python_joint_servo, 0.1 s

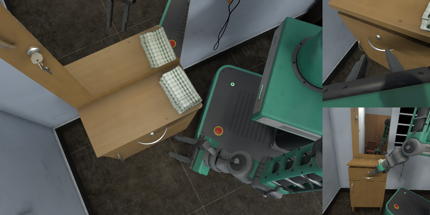R joints -82 48 34 96 45 -3 85, 346 307 641, 71 -3 -70, -5 -100 0, 48. Torso joints 492. Camera 372 387 1550, 7 -21 -98, -94 -33 0
arm.servo_j([-1.428, 0.839, 0.589, 1.678, 0.788, -0.045, 1.482])
arm.gripper.move(0.048)
torso.move(0.492)

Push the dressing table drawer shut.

arm.servo_j([-1.485, 0.753, 0.569, 1.730, 0.784, 0.042, 1.488])
arm.gripper.move(0.080)
